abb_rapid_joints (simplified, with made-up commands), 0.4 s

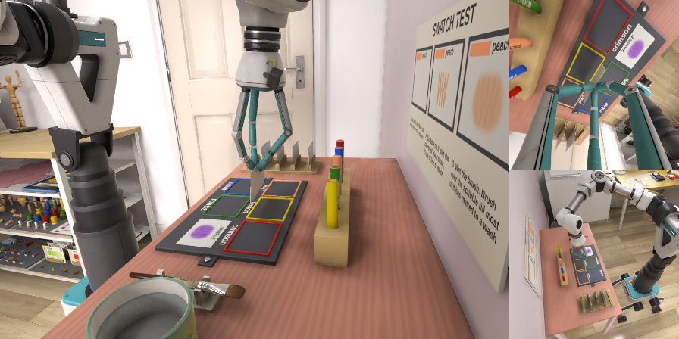R joints 113 37 -113 89 -69 80 45, 547 -112 855, -14 6 -99, -99 -4 13, 0, tips 0 -7 198, 4 3 199, -4 3 199. Torso joints 248. Camera 731 -633 1024, -33 89 -31, 95 32 -7
MoveAbsJ [112.7,37.2,-112.6,89.5,-69.4,79.8,45.1], v10, fine, tool0;
g_MoveTo 0.0;
Set_thumb [0.0,-6.5,198.5];
Set_index [4.3,2.7,199.1];
Set_middle [-4.3,2.7,199.1];
Set_torso [248.5];

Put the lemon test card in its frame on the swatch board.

MoveAbsJ [111.3,37.8,-113.0,88.6,-70.4,78.8,43.7], v50, fine, tool0;
g_MoveTo 2.9;
Set_thumb [0.0,3.2,194.6];
Set_index [-8.8,-5.5,192.8];
Set_middle [8.8,-5.4,192.8];
